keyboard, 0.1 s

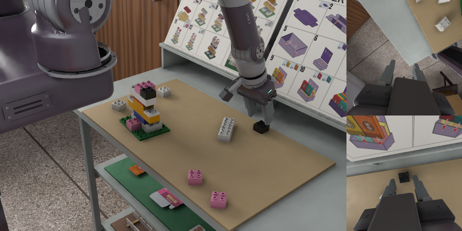R 233 576 1004, 26 94 21, 63 0 -78, 48. L -285 507 1270, 0 100 0, -13 0 -99, 48. Base. Camera 639, 0 50 87, 100 1 0

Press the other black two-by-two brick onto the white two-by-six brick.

-
